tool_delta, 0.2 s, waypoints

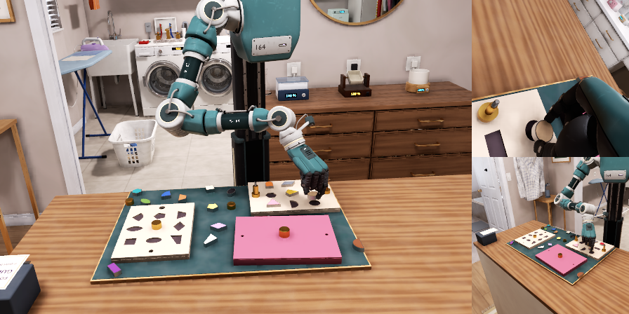R 191 553 1028, 0 100 0, 68 0 -74, 15, tips 15 24 125, 16 63 126, 7 45 63, -10 43 56, -22 42 51. Base. Camera 1495, -2 39 92, 100 4 0

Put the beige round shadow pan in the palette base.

R504501510499501498485t502511498i501489497m500499501r500499500l500500500 B500500500
